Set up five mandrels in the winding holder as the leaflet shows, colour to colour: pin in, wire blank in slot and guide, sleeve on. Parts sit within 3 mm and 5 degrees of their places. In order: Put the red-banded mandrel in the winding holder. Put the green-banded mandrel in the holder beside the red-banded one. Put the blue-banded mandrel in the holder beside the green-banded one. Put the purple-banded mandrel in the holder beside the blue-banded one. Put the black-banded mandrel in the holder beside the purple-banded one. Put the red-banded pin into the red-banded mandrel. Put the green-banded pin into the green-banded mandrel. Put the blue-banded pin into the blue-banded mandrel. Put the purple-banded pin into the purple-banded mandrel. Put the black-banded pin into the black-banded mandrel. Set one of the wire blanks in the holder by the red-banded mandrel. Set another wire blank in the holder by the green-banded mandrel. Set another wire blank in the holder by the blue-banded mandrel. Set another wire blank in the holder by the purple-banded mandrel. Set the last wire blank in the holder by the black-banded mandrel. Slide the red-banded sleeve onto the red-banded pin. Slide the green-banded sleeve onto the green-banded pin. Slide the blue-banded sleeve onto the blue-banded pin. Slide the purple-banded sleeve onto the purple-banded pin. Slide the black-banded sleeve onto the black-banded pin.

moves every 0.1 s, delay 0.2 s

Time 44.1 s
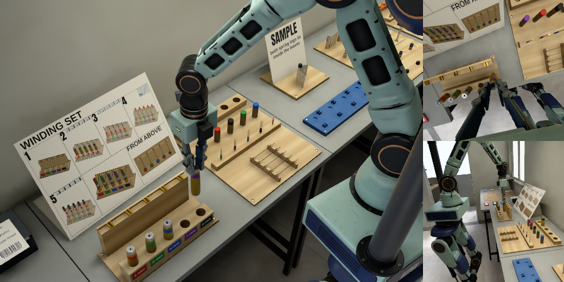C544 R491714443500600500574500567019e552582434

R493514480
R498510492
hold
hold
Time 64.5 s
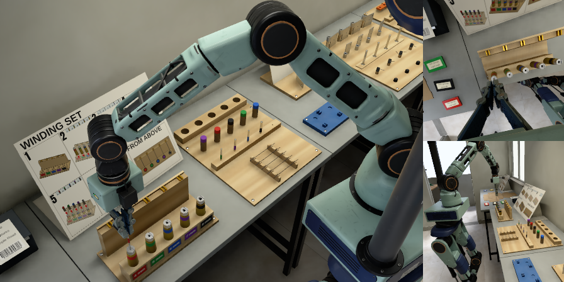C544 R456716401500600499572500569003e528601422

R500509500
R500510500
R500509500
R500506500
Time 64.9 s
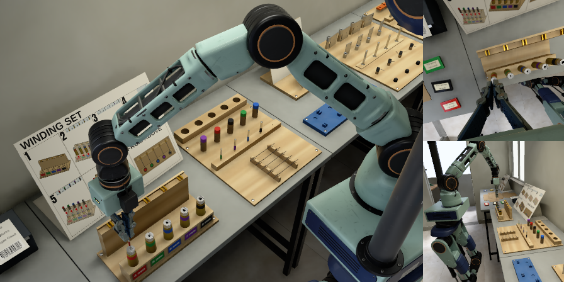C544 R456719401500600499572500569003e527602422

R500503500
hold
R500501500
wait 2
R500501500500500500514
hold
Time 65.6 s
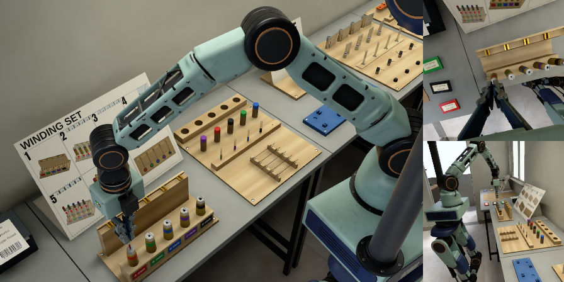C544 R456721401500600499572500569003e526603422

hold
hold
hold
hold
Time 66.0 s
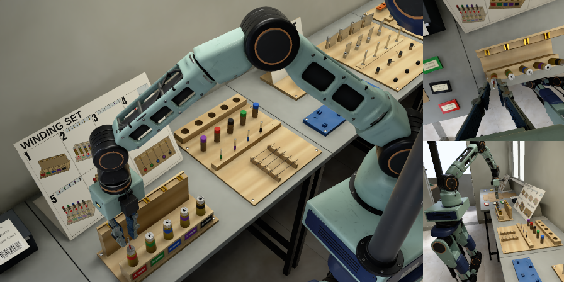C544 R456721401500600499572500569020e526603422

R500494500
R500482500
R505476508
R513478522
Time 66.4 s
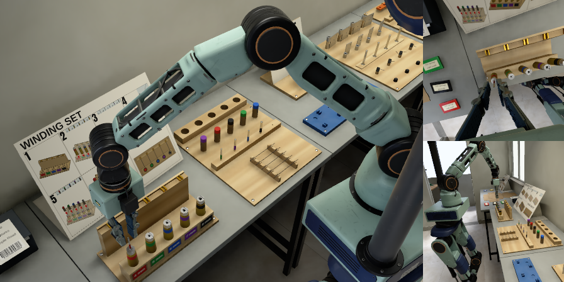C544 R456718401500600500572500569020e528601422

R521487536
R526499544
R527508546e517489525
R527511546
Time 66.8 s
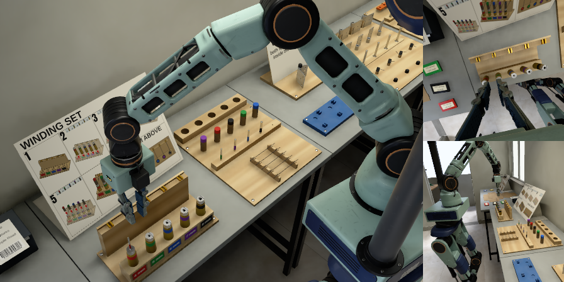C544 R464712416500600499572501569020e536593429

R528511548
R528511547
R527511546
R528511547
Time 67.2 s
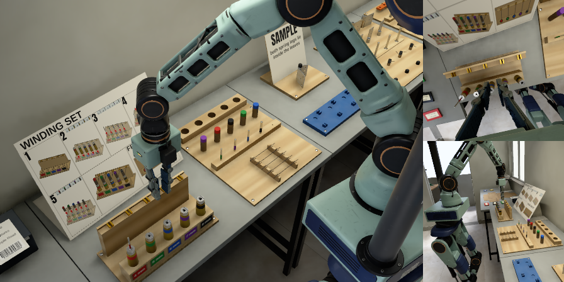C544 R476717436499600499572501569020e543590439

R528510546
R528511546
R527511547
R528511548
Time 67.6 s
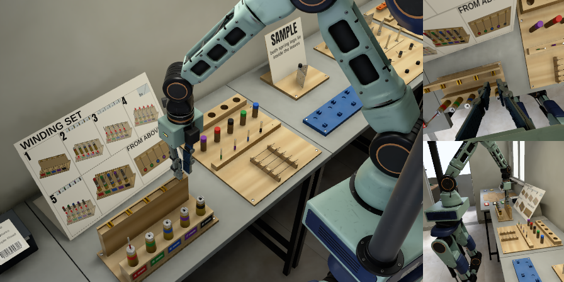C544 R488722457500600499572501569020e549589448

R528510547
R528511547
R527513546e514508525
R526514545e513511526
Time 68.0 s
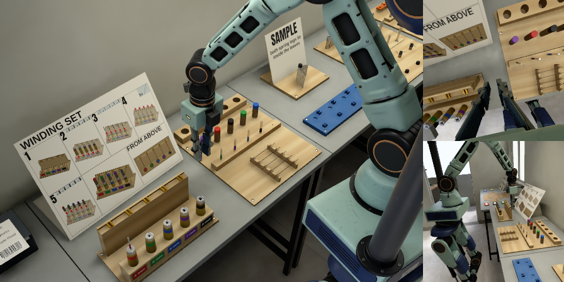C544 R500726478500600499572501569020e555591459

R522516537e509512522
R514518523
R507514511
R502506504
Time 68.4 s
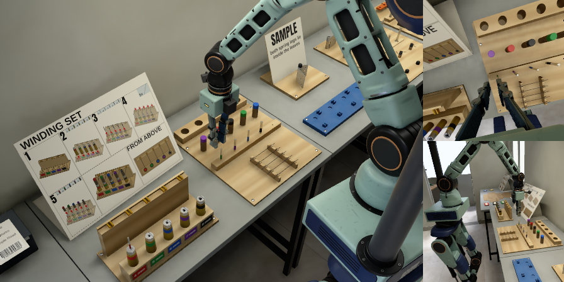C544 R509734494500600498572501569020e559596469

hold
hold
R500500500
R500503500
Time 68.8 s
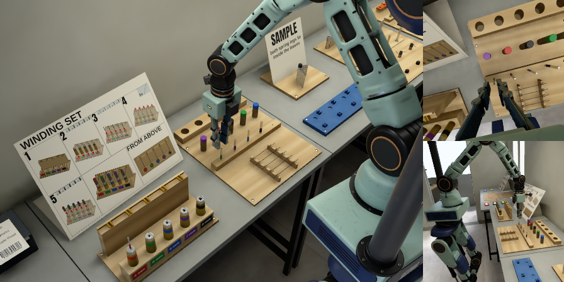C544 R509735495500600499572501569020e559597470

R501509499501501499500
R501513499
R500513499
R500510500
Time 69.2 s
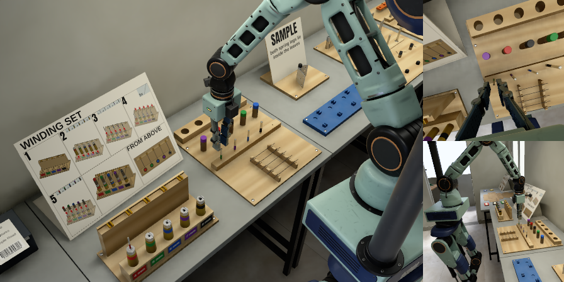C544 R510739494501600500573500569020e557599470

R500506501
R500503501
hold
hold
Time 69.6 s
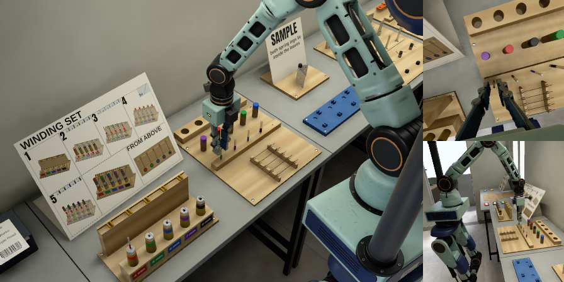C544 R510742495501600500573500569020e555601471

hold
R500500500500500500480
hold
hold
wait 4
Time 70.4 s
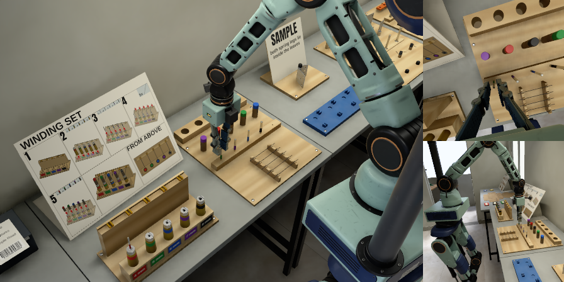C544 R510742495501600500573500569011e555601471

hold
R500493500
R500480500
R498470494
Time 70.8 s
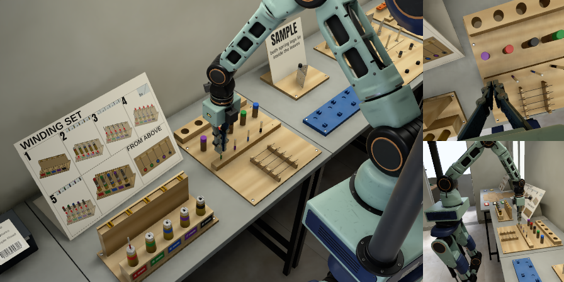C544 R510741495501600500573500569004e556600470

R495465485
R491466474
R487473464
R483481457
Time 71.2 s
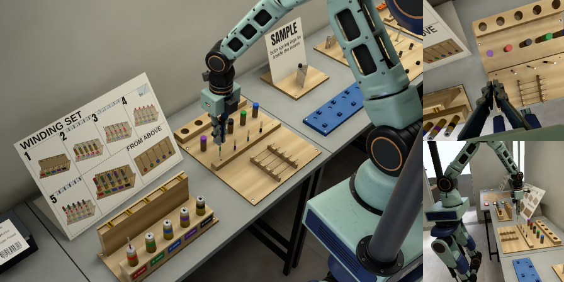C544 R508726488500600500573500569004e560591463

R481486454
R481489454
R481490454
R479489454
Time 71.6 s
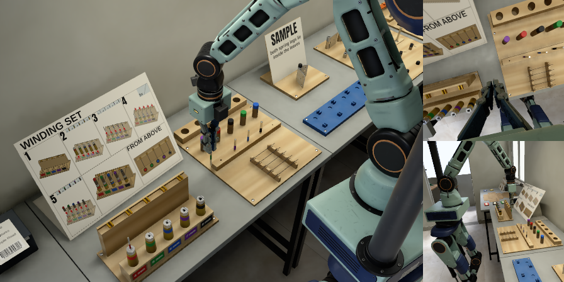C544 R500719469501600501573499569004e557585451

R478489454
R477489455e492499485
R477490456
R476490456
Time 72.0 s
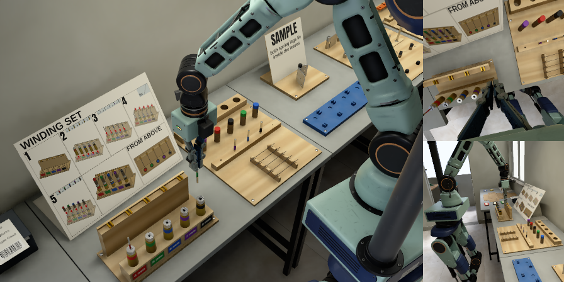C544 R491714449501600501573499569004e554584443

R475490456
R473490458
R472491460
R470495460
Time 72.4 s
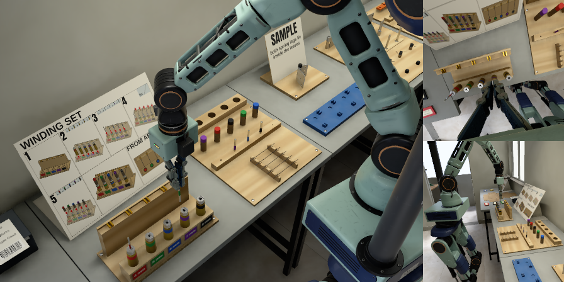C544 R480710429501600501573499569004e548585435

R470500462
R475507469
R484513482
R492513493
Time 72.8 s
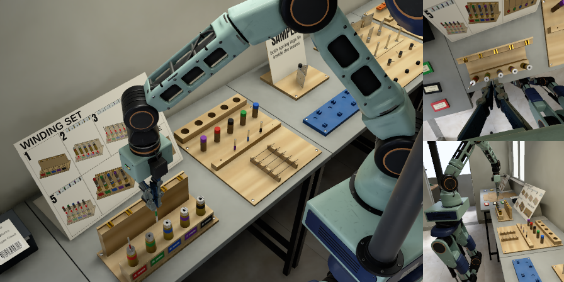C544 R468710413502600501573498569004e538591428

R497506498
hold
hold
hold
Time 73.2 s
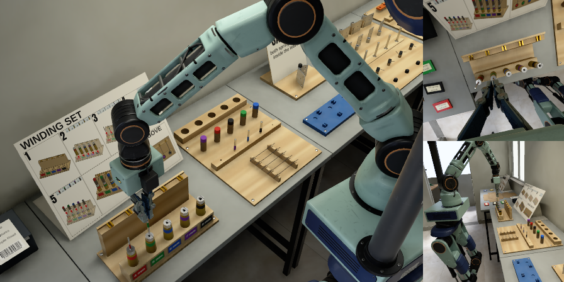C544 R466713411501600500573499569004e536594428

R500503499500499501500
R500506499
R501507499
R501506500
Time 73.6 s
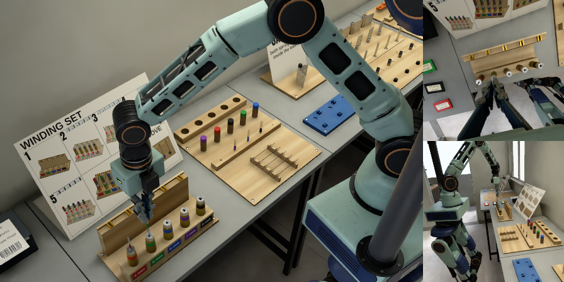C544 R466714411500600500572500569004e536594427

R500507500
R500508500
R500510500
R500510500
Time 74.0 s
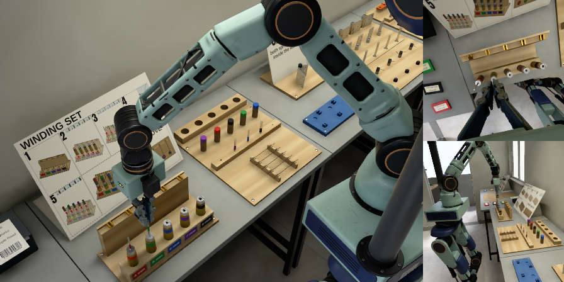C544 R466718411500600500572500569004e534595427

R500508500
R500505500
hold
hold
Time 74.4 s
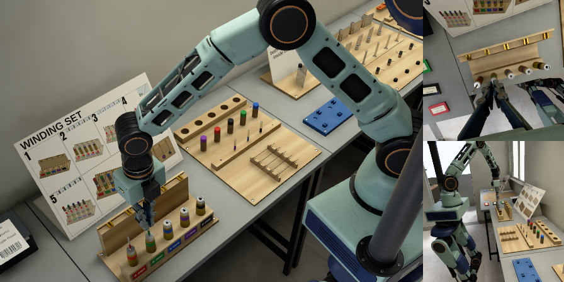C544 R466721411500600500572500569004e533596427

R500500500500500500514
hold
hold
hold
R500498500
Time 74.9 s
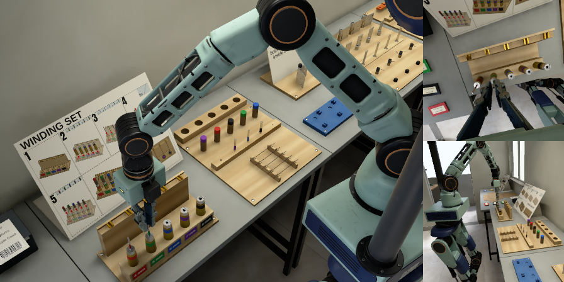C544 R466721411500600500572500569020e533596427

R500488500
R502478502
R509476513
R517481527
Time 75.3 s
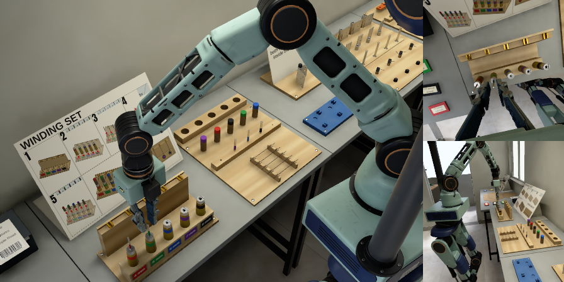C544 R466718411500600500572500569020e535594427

R523491537
R526502541
R527508543
R527509544e516494521
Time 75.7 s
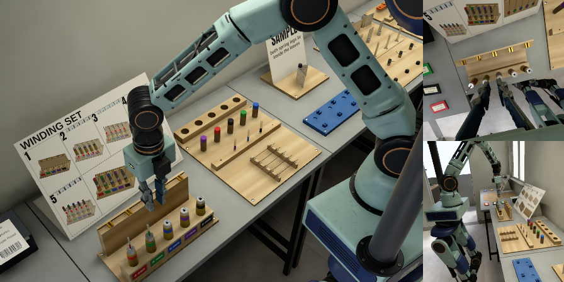C544 R474711423500600500572500569020e544587433

R528509544
R528509544
R528509544
R527509543
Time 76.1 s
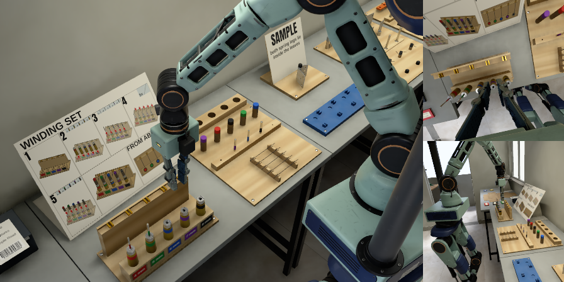C544 R486715443500600500572500569020e551585442

R527509543
R527508543
R528508544
R528509543
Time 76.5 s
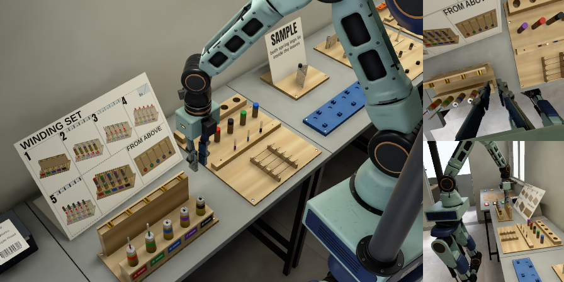C544 R498719462499600500572501569020e557585450

R528509543
R527509543
R527508542
R528509543e517508524
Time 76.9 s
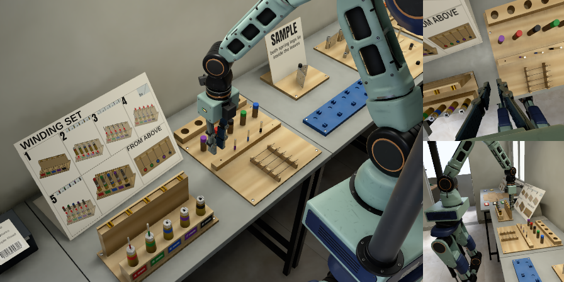C544 R510723481499600500572501569020e563587459

R528509544e517510524
R527509543500500500500
R526511541
R525514538
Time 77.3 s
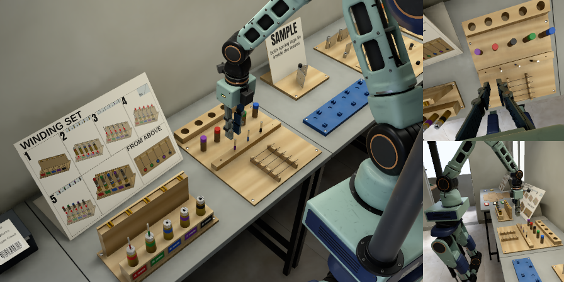C544 R521727501499600499572501569020e570591470

R518517527
R509516514
R503509506
hold
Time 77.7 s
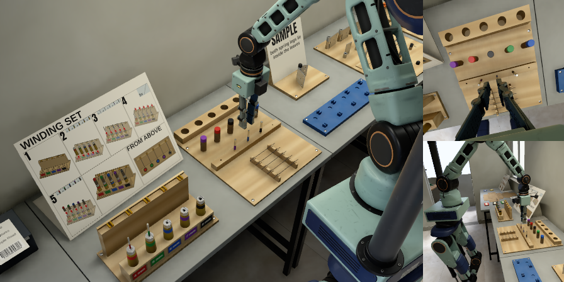C544 R530734515499600499572501569020e574597478

R500500500
hold
R500501500
R500506499
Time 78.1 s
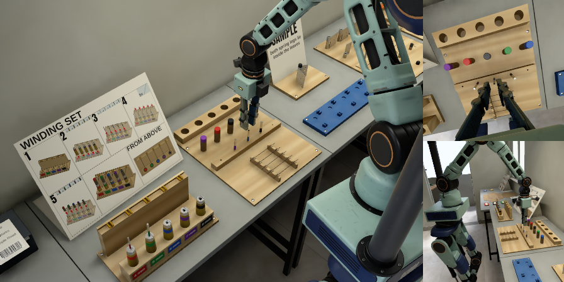C544 R531735516499600499572501569020e573598478

R501512499
R501514500500501499500
R500513500
R499508500
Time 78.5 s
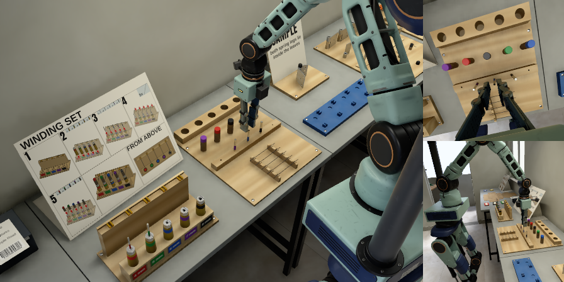C544 R531738515500600499572501569020e572600480

R500505500
hold
hold
hold
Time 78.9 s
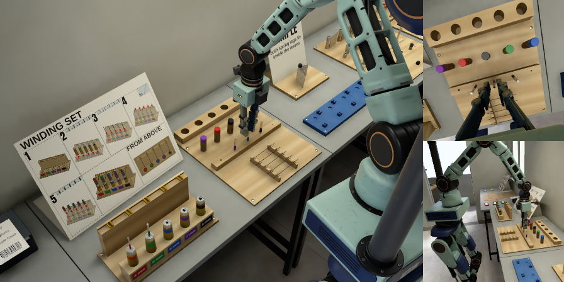C544 R531742515500600499573500569020e570602481

R500500500500500500480
hold
hold
hold
hold
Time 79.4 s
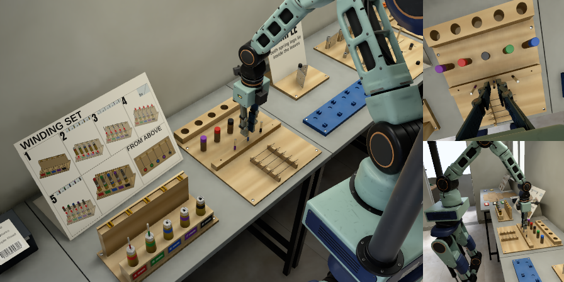C544 R531742515500600500573500569009e570602481

hold
R500498500
R500487500
R500474498
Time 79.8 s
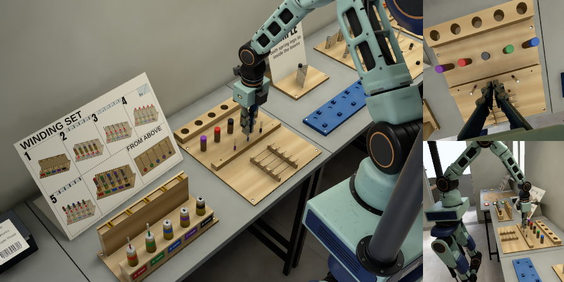C544 R531742515500600500573500569005e570601481

R496468487
R491469474
R486477463
R482484456
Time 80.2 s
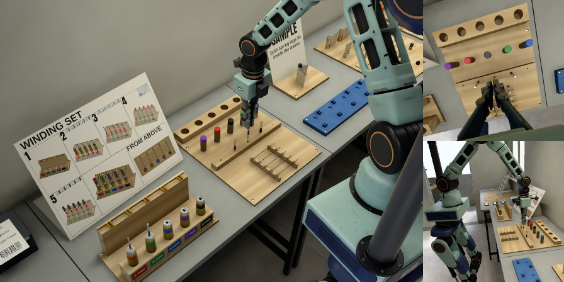C544 R530731512500600500573500569005e573592473

R480488454
R479489455
R477489455
R476490455
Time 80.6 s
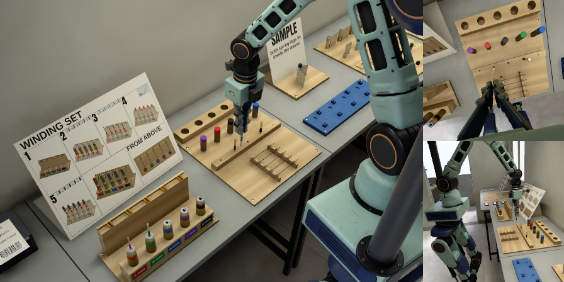C544 R522723492500600500573500569005e569585461

R475490456
R474489457
R473489456e492496483
R473489456e491497485
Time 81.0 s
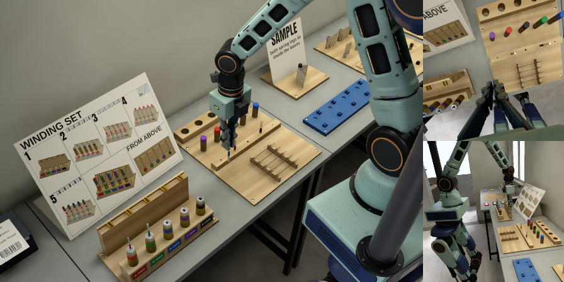C544 R512719473501600500573499569005e564582450

R472489458
R471489458
R471490459
R471490460
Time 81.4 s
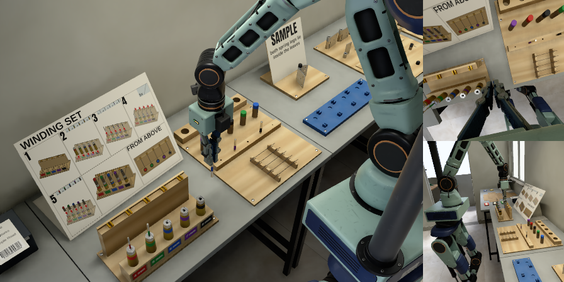C544 R500714453501600500573499569005e559581443

R470490459
R470492459
R470497460
R470502463
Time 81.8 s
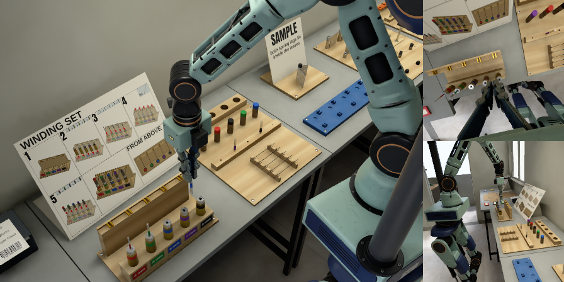C544 R487709435501600500573499569005e552583436

R479510475
R489514486
R496509495
R499503499
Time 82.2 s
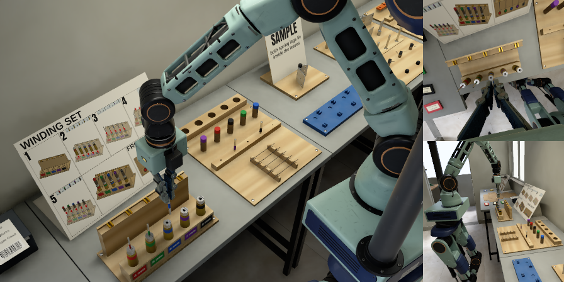C544 R477712421502600500573499569005e543588432

hold
hold
R500503500500499501500
R501507500
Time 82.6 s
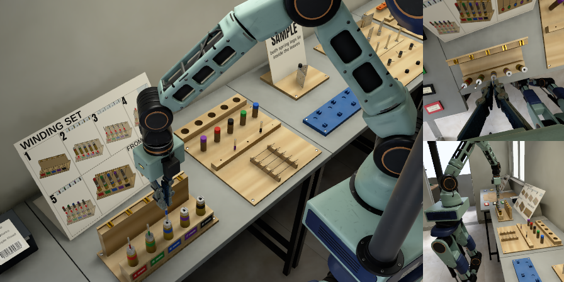C544 R476713421501600500573500569005e543588432

R501508501
R500506501
R500506500
R500508500
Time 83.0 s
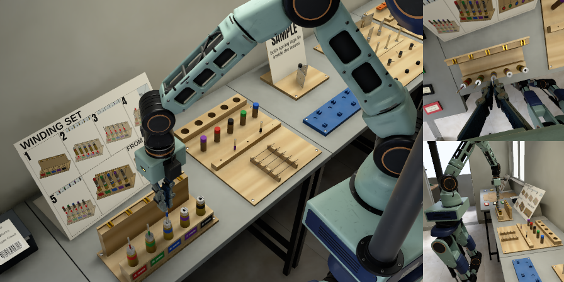C544 R476716421500600500572500569005e542589433

R500510500
R500510500
R500508499
R500504499
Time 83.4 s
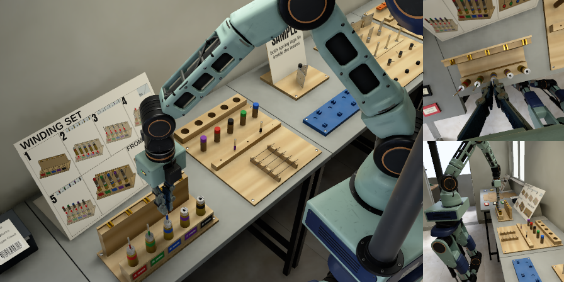C544 R476720421500600500572500569005e540591433

R500501500
hold
hold
R500501500500500500514
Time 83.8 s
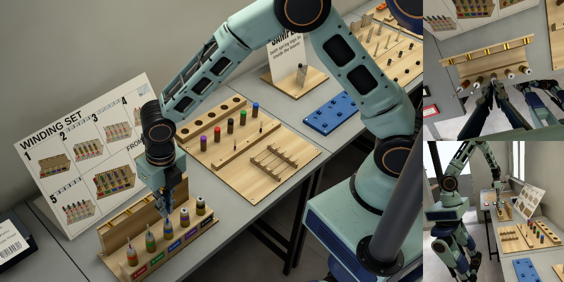C544 R476721421500600500572500569005e539591433

hold
hold
hold
R500494500
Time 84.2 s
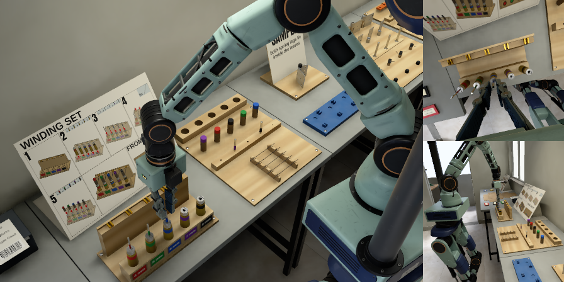C544 R476721421500600500572500569020e539591433

R500483500
R504476509
R513478523
R520488537e522489517
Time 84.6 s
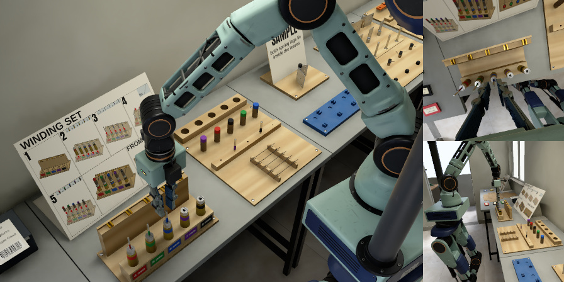C544 R477715422500600500572500569020e543588433

R523501544
R525509547
R526512548
R526512548
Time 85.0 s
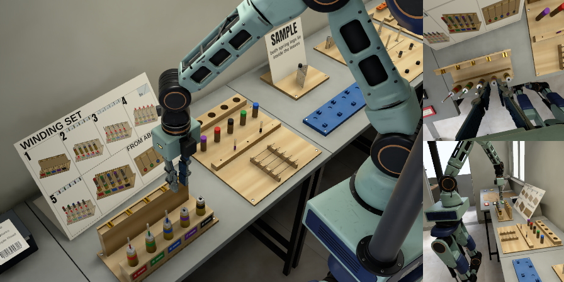C544 R486714440499600500572501569020e552584441

R526513548
R526513547
R525512547
R526512548
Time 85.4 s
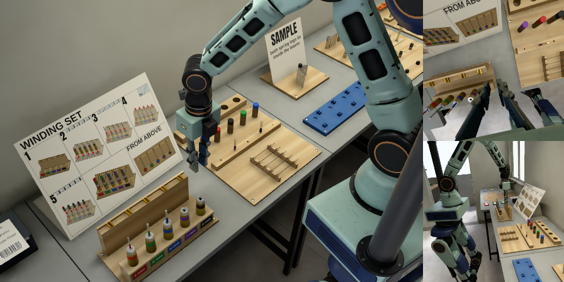C544 R497719461499600499572501569020e557585450

R526511547
R526511547
R527512548
R525513547e513512526
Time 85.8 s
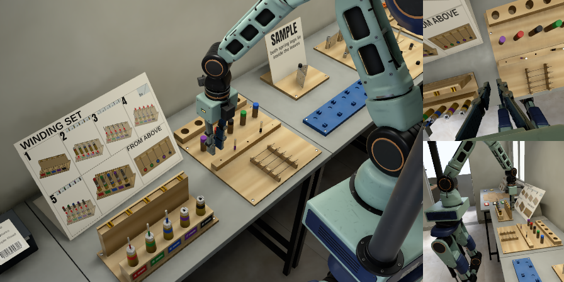C544 R509725483499600499572501569020e562588461

R525516546e513515527
R520517538e508515522
R513519524e502514516
R506514511e498510509
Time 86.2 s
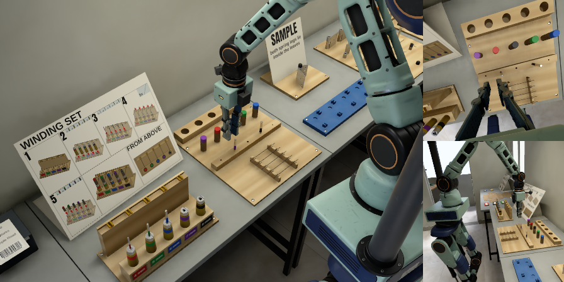C544 R519731502499600499572501569020e567594472

R502506504e498504503
R501501501e499500500
Re499500499
hold
